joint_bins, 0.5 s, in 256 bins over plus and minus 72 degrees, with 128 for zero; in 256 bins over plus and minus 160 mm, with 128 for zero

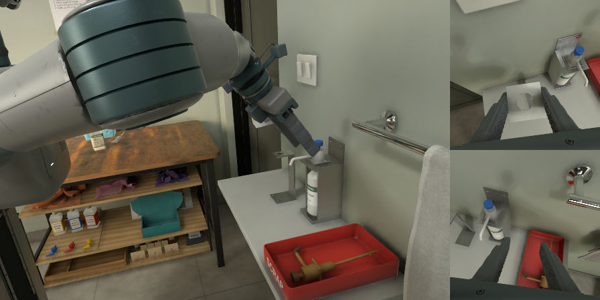R joints 111 46 -104 115 -111 68 -111, 692 -207 277, 60 8 -80, 12 -99 -1, 56. L joints 101 30 -90 107 -111 81 -107, 700 78 280, 55 -8 -83, -13 -99 1, 57. Torso joints 687. Base. Camera 391 -816 522, 18 92 -34, 97 -23 -9

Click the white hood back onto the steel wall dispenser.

132 158 127 143 127 118 105 111 128 98 128 84 138 131 120 94 128 128 128 128
